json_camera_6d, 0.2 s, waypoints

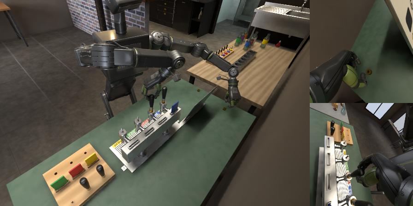R -16 -30 787, -4 72 69, -99 7 -13, 21, tips 14 28 124, 24 65 126, 6 64 125, -10 40 59, -21 39 54. L 509 14 1087, -4 73 68, -7 -68 73, 19, tips 17 -24 107, 17 -70 108, 6 -44 74, -10 -40 66, -21 -39 60. Base. Camera 1590, 3 -73 -69
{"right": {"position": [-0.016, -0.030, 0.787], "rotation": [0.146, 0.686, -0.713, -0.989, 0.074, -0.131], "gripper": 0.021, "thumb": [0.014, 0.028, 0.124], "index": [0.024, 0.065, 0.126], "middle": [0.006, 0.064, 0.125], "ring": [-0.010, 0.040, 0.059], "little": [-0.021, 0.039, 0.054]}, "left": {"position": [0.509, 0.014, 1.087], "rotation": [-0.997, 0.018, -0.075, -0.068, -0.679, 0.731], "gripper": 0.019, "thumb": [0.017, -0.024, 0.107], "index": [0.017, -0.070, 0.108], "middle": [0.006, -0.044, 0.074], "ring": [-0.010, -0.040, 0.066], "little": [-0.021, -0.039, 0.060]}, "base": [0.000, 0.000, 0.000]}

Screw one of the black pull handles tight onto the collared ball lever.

{"right": {"position": [-0.016, -0.031, 0.786], "rotation": [-0.123, 0.678, -0.724, -0.992, -0.107, 0.069], "gripper": 0.026, "thumb": [0.015, 0.025, 0.124], "index": [0.024, 0.069, 0.126], "middle": [0.006, 0.067, 0.125], "ring": [-0.010, 0.040, 0.061], "little": [-0.021, 0.040, 0.055]}, "left": {"position": [0.509, 0.013, 1.088], "rotation": [-0.997, 0.018, -0.075, -0.068, -0.679, 0.731], "gripper": 0.019, "thumb": [0.017, -0.023, 0.107], "index": [0.018, -0.070, 0.108], "middle": [0.006, -0.044, 0.074], "ring": [-0.010, -0.040, 0.066], "little": [-0.021, -0.039, 0.060]}, "base": [0.000, 0.000, 0.000]}
